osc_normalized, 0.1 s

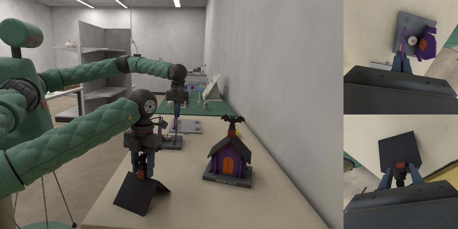R 477 -674 93, 0 0 -100, 62 -79 0, 44. L 769 -251 151, 0 0 -100, -90 44 0, 3. Camera 306 -1328 435, 36 90 -24, 93 -37 2

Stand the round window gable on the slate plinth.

[-0.001, -0.001, 0.000, 0.000, 0.000, 0.000, 0.19, -0.014, -0.013, -0.013, 0.000, 0.000, 0.000, 0.99]
